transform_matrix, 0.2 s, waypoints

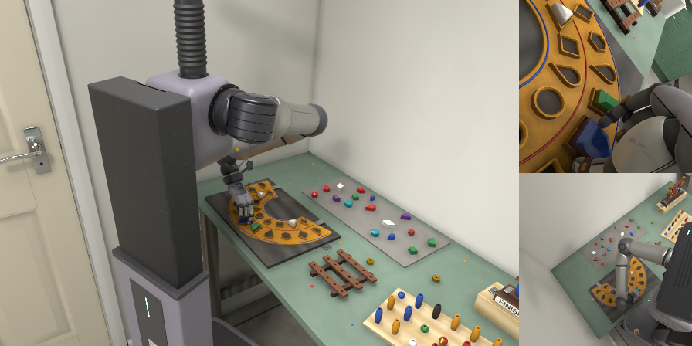R 213 -15 793, -1 0 -100, -35 -94 0, 23, tips 12 15 105, 13 64 105, 6 37 61, -9 34 54. Base. Camera -570 -684 1527, 69 54 -49, 62 -78 1
matrix: 0.936 -0.352 -0.007 0.213 -0.352 -0.936 -0.002 -0.015 -0.006 0.004 -1.000 0.793; gripper: 0.023; thumb: 0.012 0.015 0.105; index: 0.013 0.064 0.105; middle: 0.006 0.037 0.061; ring: -0.009 0.034 0.054
base: 0.000 0.000 0.000

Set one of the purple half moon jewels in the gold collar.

matrix: 0.936 -0.352 -0.007 0.215 -0.352 -0.936 -0.002 -0.016 -0.006 0.004 -1.000 0.805; thumb: 0.013 0.014 0.105; middle: 0.006 0.037 0.062; ring: -0.009 0.034 0.055
base: 0.001 0.000 0.001
